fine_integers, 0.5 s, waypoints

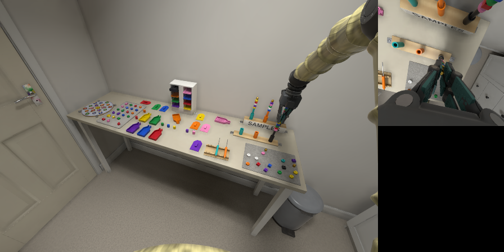R 872 -396 984, 1 0 -100, -24 -97 0, 8. Camera 134 12 1455, 78 11 -62, 14 -99 0
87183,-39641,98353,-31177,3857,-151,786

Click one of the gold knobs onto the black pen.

87115,-39641,98315,-31179,3855,-167,2802
